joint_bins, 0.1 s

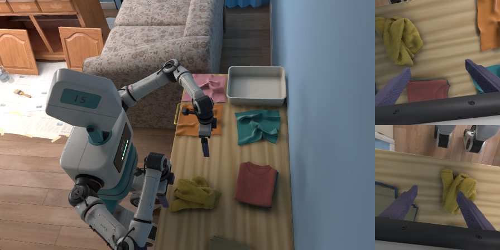R joints 99 39 -69 118 -70 110 -96, 349 -144 244, 0 0 -100, 0 100 0, 92. L joints 110 28 -91 85 -73 100 -121, 487 125 244, 0 0 -100, 0 100 0, 128. Torso joints 305. Base. Camera 656 -701 1493, -18 58 -79, 98 14 -11

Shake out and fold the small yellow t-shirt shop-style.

128 128 117 129 122 119 126 103 128 128 128 128 128 128 128 255 128 128 128 128
